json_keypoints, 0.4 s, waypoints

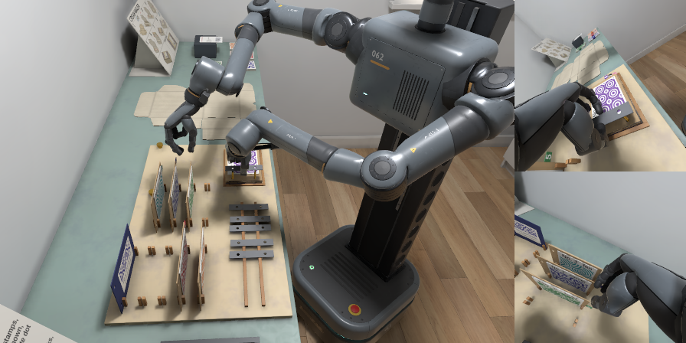R 556 -329 166, 0 31 -95, 80 -57 -19, 14, tips 17 32 123, 25 62 124, 6 62 124, -13 40 66. L 407 -261 68, -3 -1 -100, 40 92 -2, 8, tips 17 -29 107, 25 -61 109, 6 -45 63, -14 -43 56. Base. Camera 924 459 814, -48 -59 -65, -80 60 3
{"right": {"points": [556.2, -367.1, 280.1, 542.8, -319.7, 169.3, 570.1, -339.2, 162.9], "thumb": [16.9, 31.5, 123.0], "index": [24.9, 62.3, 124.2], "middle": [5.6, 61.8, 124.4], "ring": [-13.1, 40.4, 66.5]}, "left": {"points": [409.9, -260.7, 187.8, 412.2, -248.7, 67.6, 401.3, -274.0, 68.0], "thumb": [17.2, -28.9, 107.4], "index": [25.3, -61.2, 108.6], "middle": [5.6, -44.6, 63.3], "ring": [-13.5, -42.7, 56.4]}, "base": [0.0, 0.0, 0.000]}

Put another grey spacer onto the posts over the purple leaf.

{"right": {"points": [565.4, -343.8, 281.2, 570.3, -305.9, 166.1, 598.8, -325.3, 166.1], "thumb": [17.0, 31.4, 123.1], "index": [25.4, 63.0, 124.3], "ring": [-13.3, 40.4, 66.6]}, "left": {"points": [409.4, -259.9, 188.5, 410.3, -251.5, 68.4, 402.4, -269.9, 68.7], "thumb": [17.6, -33.0, 105.9], "index": [25.3, -56.6, 106.6], "middle": [5.6, -44.7, 63.2], "ring": [-13.4, -42.7, 56.3]}, "base": [-0.2, 0.0, 0.000]}
